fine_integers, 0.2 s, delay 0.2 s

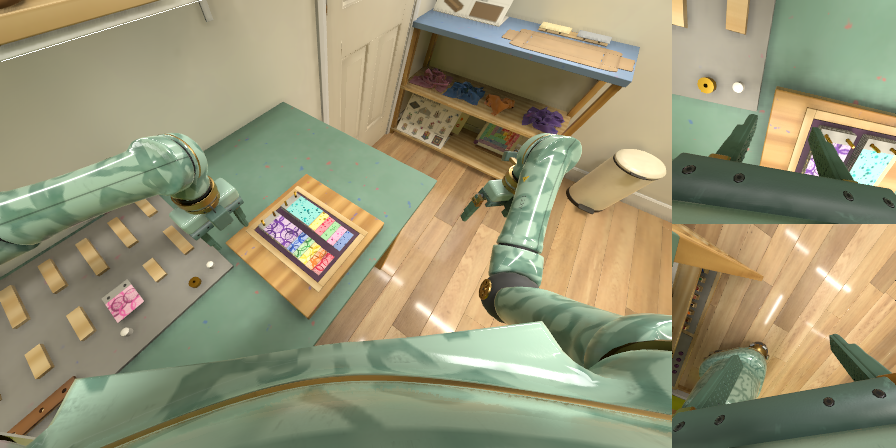R 439 -457 15, 0 0 -100, 0 -100 0, 110. L 410 203 92, 1 0 -100, 71 -71 1, 65. Base. Camera 144 -7 532, 51 -6 -86, -11 -99 0
43878,-45708,1529,-31399,1,10,11000,41003,20302,9221,28980,12017,87,6497,0,0,0

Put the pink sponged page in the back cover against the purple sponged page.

43872,-45712,1530,-31412,-1,3,11000,36537,29646,8412,29034,12044,13,6497,6,-5,0
